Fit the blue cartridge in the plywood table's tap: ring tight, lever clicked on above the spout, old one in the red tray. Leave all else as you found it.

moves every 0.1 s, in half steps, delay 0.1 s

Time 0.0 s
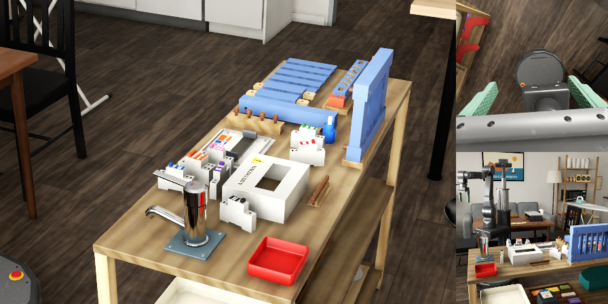C528 R320658620500600500402500480110e286584705

hold
B502501503
B506505510
B512511520
B518516530
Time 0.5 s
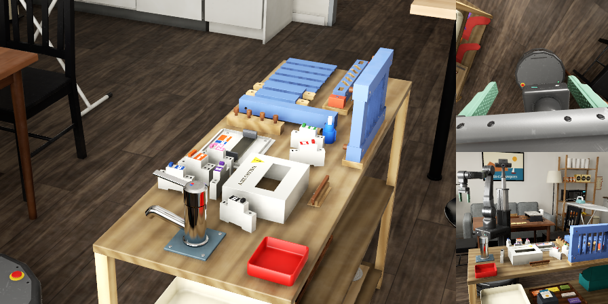C528 R325657620500600500403500477110e289584703

B524521540
B529526549
B533530556
B536534563
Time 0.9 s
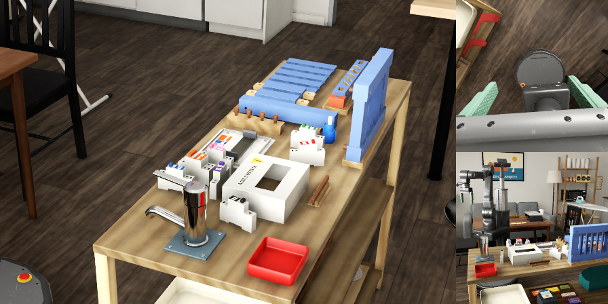C528 R351658616500600500407500464110e303584694

B539538569
B542540574
B544542577
B545543580
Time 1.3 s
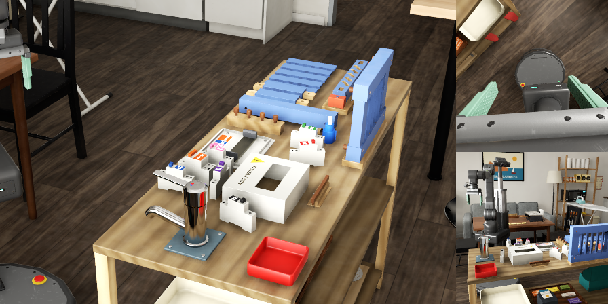C528 R392658619500600500417500444110e328584684

B545544580
B545544580
B544543578
B542540575
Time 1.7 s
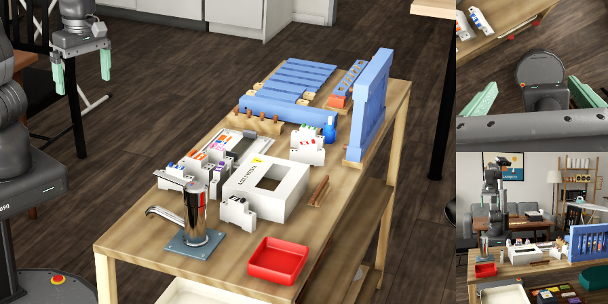C528 R435658632500600500433500426110e357584680

B540538570
B537535564
B533531557
B529526550
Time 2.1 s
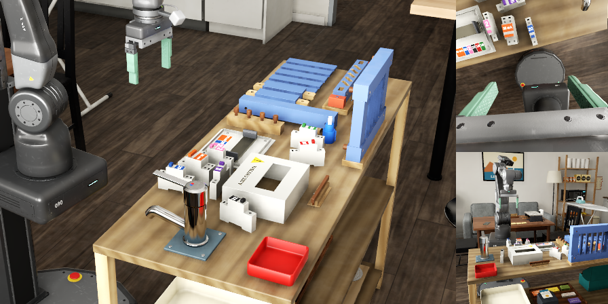C528 R466658651500600500449500414110e380584682

B524522542
B519517533
B513511522
B507506512
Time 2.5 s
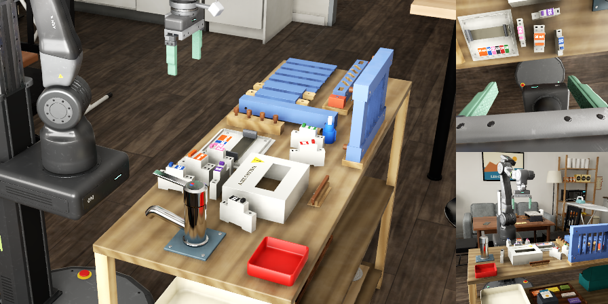C528 R481658663500600500458500409110e392584685

hold
hold
hold
hold
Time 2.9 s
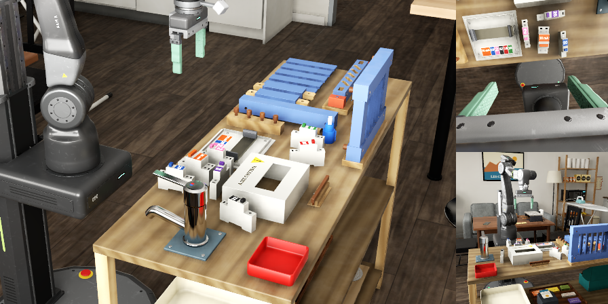C528 R481658664500600500459500409110e393584685

hold
R502500476500500500460
R503502450500500500460
R505508424500500500460
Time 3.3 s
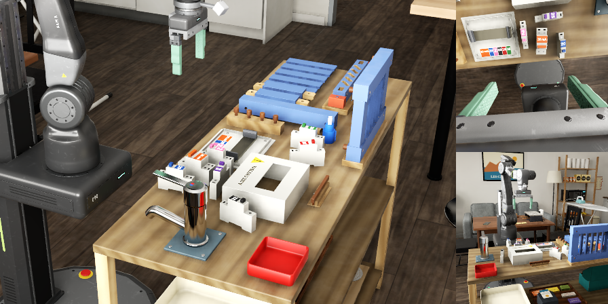C528 R482658659500600500459500409110e395584686

R507514408
R507518400
R507522400498500501477
R507526400
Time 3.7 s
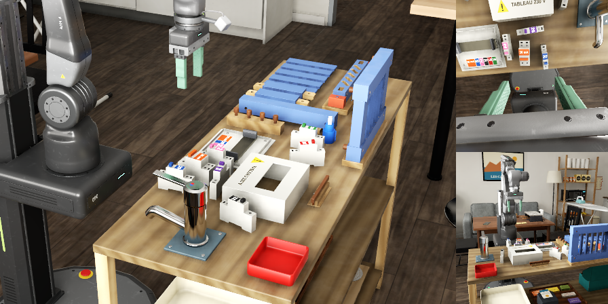C528 R483661638500600501459501409068e405584684

R507528400
R505530401
R505530402
R507530402
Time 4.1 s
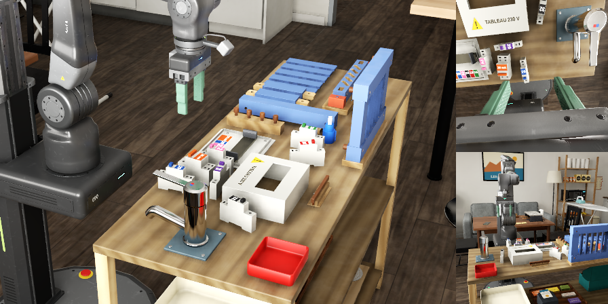C528 R484668616500600500459500409068e417585675

R507528402
R505526402
R505522402
R505518402
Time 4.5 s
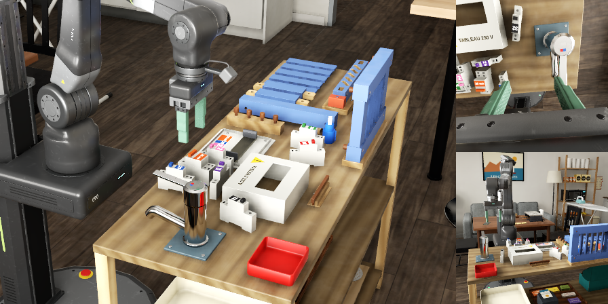C528 R486674595500600500459500409068e429589663

R507514406
R503506427
R501502451
R500498477
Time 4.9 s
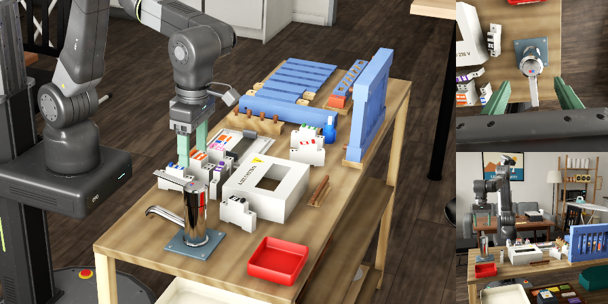C528 R487676578500600500459500409068e435594652

hold
hold
hold
hold
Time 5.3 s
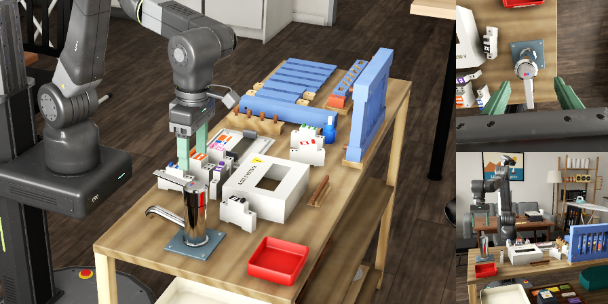C528 R487676577500600500459500409068e436595651

hold
R498498505
R498496505
hold
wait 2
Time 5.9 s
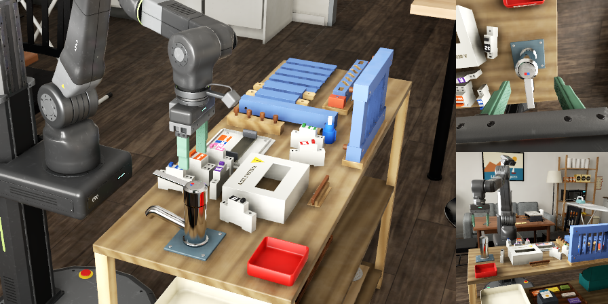C528 R487676577500600500459500409068e436595652

R503514514502498499497
R506532523
R504554518
R500568506
R498576501
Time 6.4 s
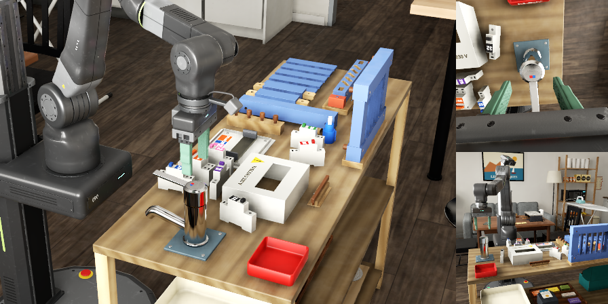C528 R488684580500600501459501409065e438596651

R499572503
R497556503
R497538503
R499518503
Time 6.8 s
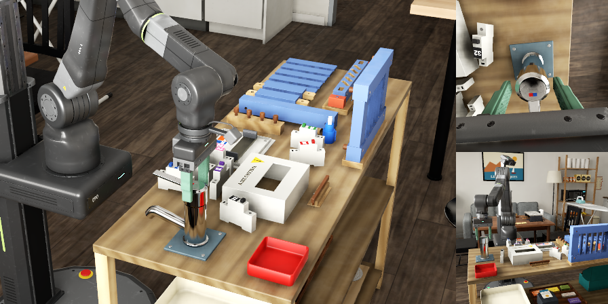C528 R488699580500600501459501409065e441598648

hold
hold
R498498501500500500460
R498498501500500500460
R499498503500500500460
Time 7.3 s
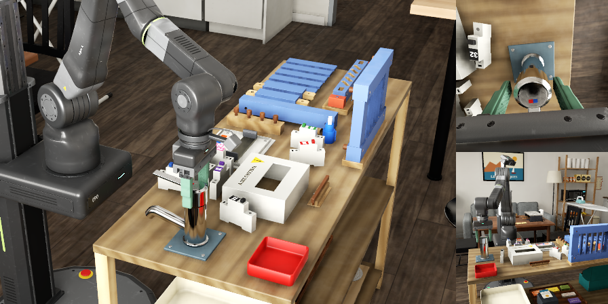C528 R488700580500600501459501409065e441598647

hold
hold
R499498503500500500460
R499498503500500500490
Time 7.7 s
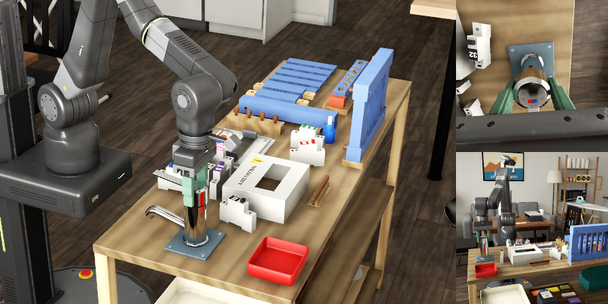C528 R488700580500600501459500409050e441598647

R499498503500500500490
R499498503500500500490
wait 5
R499488503
R499480503
R499470503
R499456503
R497434503
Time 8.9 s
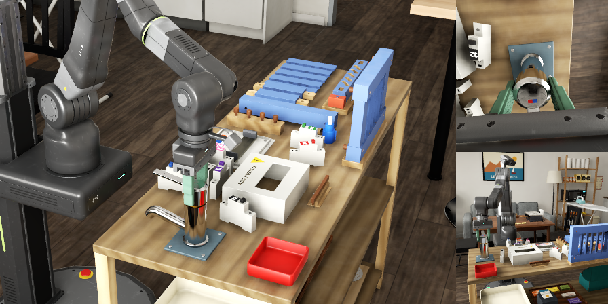C528 R488695580500600500460500409050e440597649

R498438505
R493452515500502500500
R484474531500508500500
R471508555500516500500
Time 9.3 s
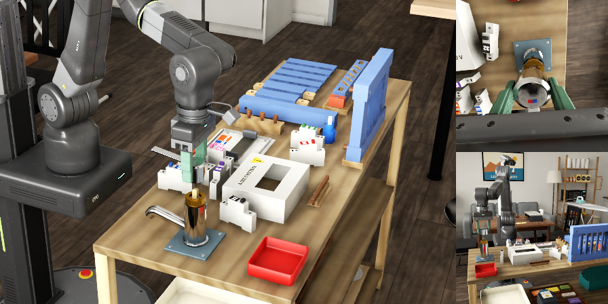C528 R486686583500600500457500410050e435594653

R462538573500522500500
R460556578500526500500
R461562576500528500500
R462566573501528502500
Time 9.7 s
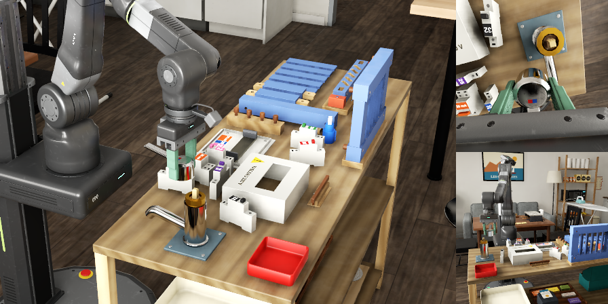C528 R478697599500600500441500419050e430590661

R466568565501526502500
R479570542500516500500
R490570519
R496562506502502499500
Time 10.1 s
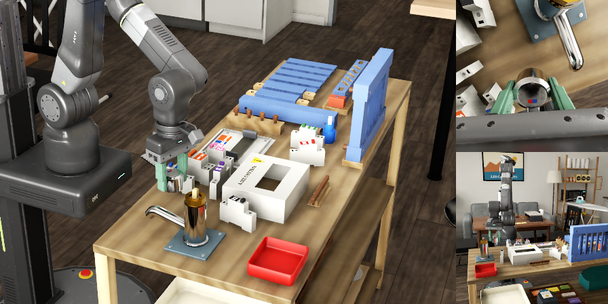C528 R474713609500600500431500427050e432591662

R499550503
R498528501
hold
hold
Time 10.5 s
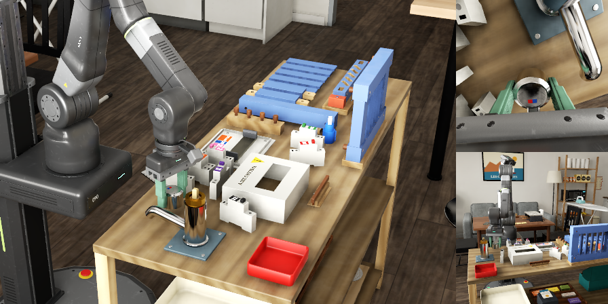C528 R474720609500600501431501428050e436593658

hold
R500516500
R500534500498500501500
R501534502
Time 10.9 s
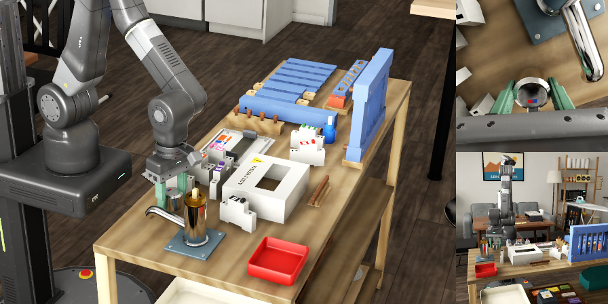C528 R474724608500600500431500428050e438594656

R499524503500500500515
hold
R498502501
hold
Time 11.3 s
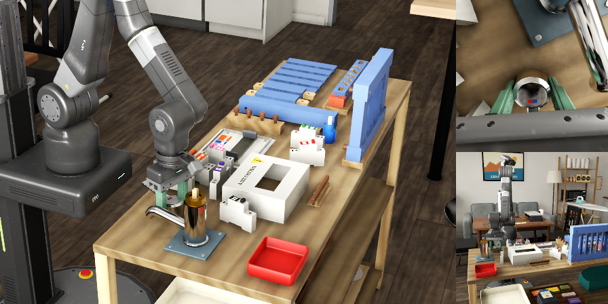C528 R474727608500600500431500428065e441595655

hold
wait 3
R499474503
R500450500500502500488
R501438497500506500500
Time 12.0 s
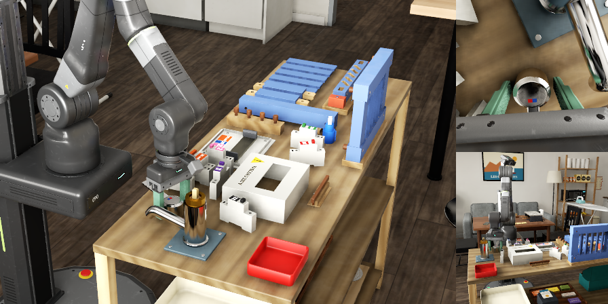C528 R474724608500600500431500428065e437593657

R504438492500516500500
R510438480500540500500
R516440469500560500500
R520444461500570500500
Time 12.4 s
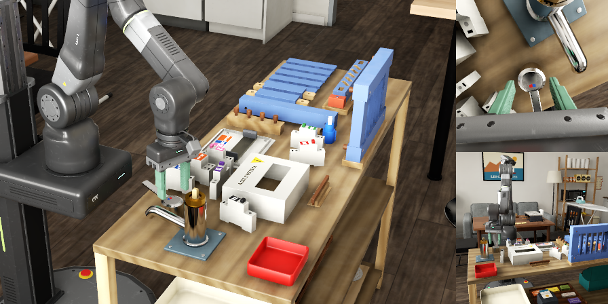C528 R475710605500600500417500444053e432591660

R519448459500572500500
R521450458500572500500
R522452456500570500500
R522454456500570500500
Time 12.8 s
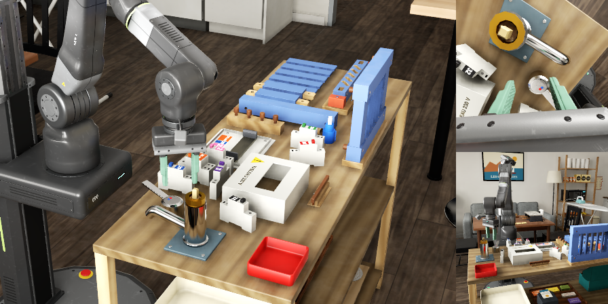C528 R480699596500600500400500495053e433592658

R524454453498572501500
R525460451498572501500
R525470451500566500500
R520490461500548500500
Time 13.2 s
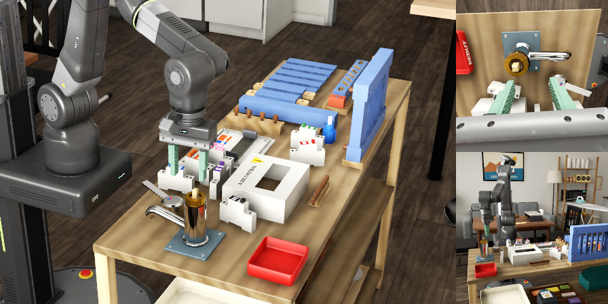C528 R485690585500600500412500547053e436594653

R513508476500530500500
R506510492
R500502500499504498500
hold
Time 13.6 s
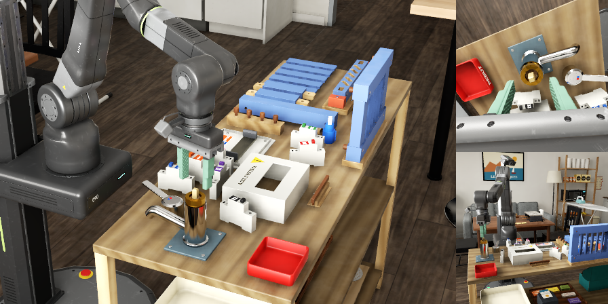C528 R488691580500600501422499563053e439596650

hold
R498522501
R500544500
R500550500
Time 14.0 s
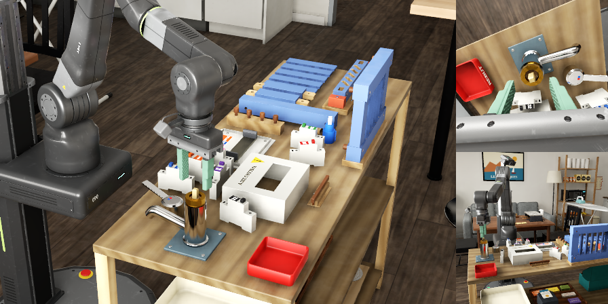C528 R488694580500600500422500563053e440597649

R499540503
R499522503
hold
hold
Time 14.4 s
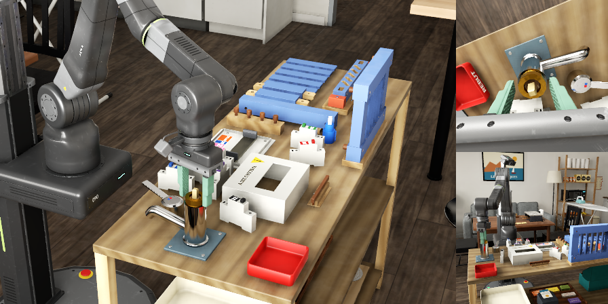C528 R488701580500600500422500563053e441598647

R499498503498500501460
R499498503498500501460
R499498503500500500460
hold
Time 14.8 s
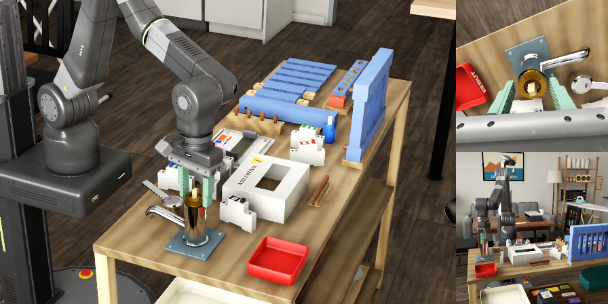C528 R488701580500600500422500563053e441598647

hold
hold
hold
R498498501500500500460
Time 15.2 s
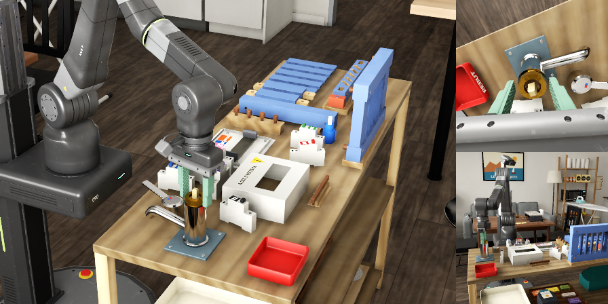C528 R488701580500600500422500563041e442598647

R498498501500500500490
R498498501500500500490
R498498501500500500490
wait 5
R498498501500476500500
R498498501500448500500
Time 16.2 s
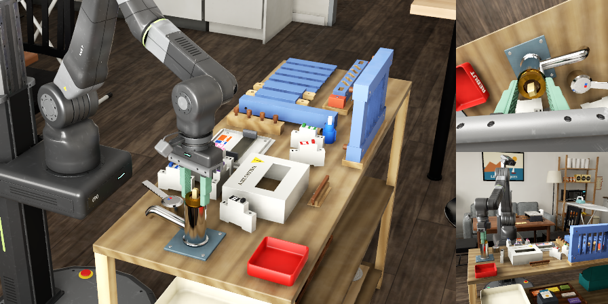C528 R488701580500600500419500558041e442598647

R498498501500420500500
R498498501500402500500
R500498500499394498500
R500498500499394498500
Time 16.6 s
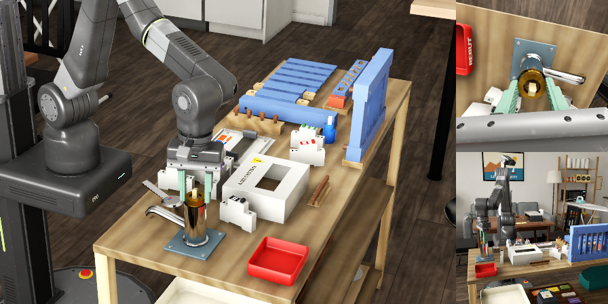C528 R488701580500600500400500494041e442598647

R500498500499394498500
R500498500500392500500
R500498500500392500500
R500498500502394499500
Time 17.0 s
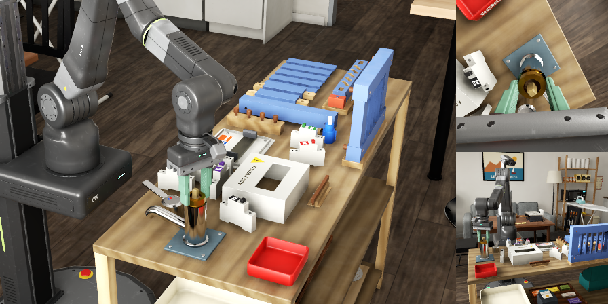C528 R488701580500600500435499424041e441598647

R501498502502394499500
R501498502501392497500
R501498502501392497500
R501498502502394499500
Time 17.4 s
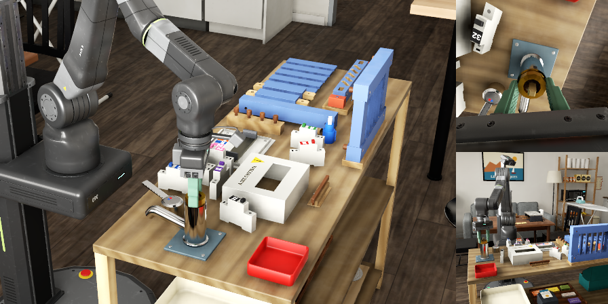C528 R488701580500600500509500400041e441598647

R501498502502394499500
R501498502502394499500
R501498502502394499500
R501498502502394499500
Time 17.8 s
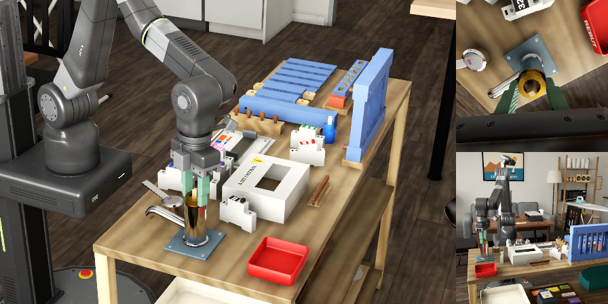C528 R488701580500600499578500437041e441598647

R501498502502394499500
R501498502502394499500
R499498503500392500500
R499498503500396500500
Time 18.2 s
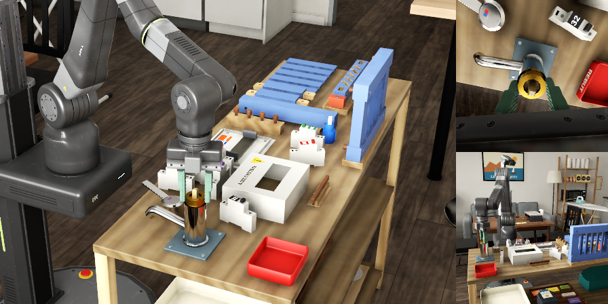C528 R488701580500600500599500512041e441598647

R499498503500414500500
R499498503500436500500
R499498503500464500500
hold
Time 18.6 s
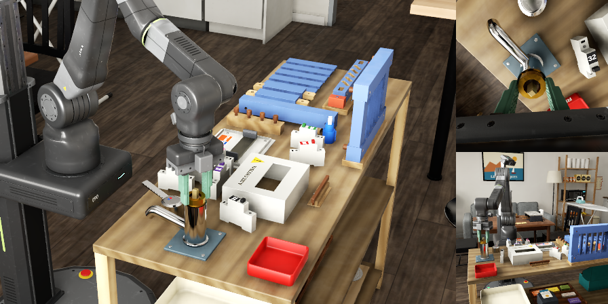C528 R488701580500600500582500557041e441598647

hold
R499498503500500500510
hold
hold
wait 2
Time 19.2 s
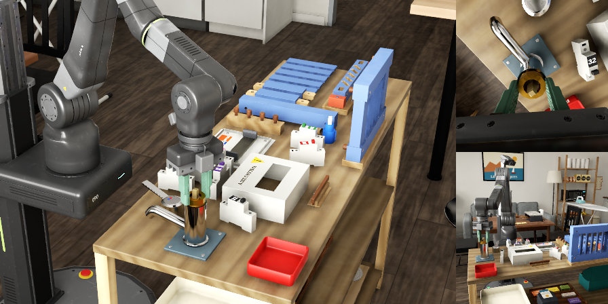C528 R488701580500600500582500558051e441598647

hold
R499498503500504500500
R499498503500524500500
R499498503500550500500
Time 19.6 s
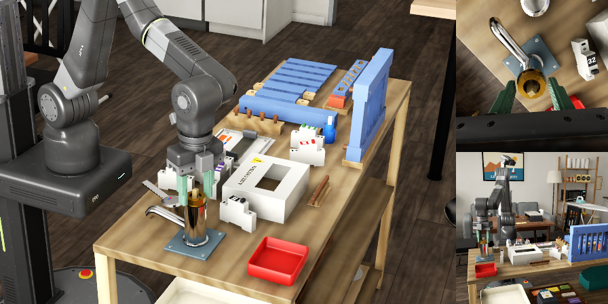C528 R488701580500600500586500551051e441598647

R498498501500576500500
R498498501500596500500
R499500503500604500500
R499500503500606500500
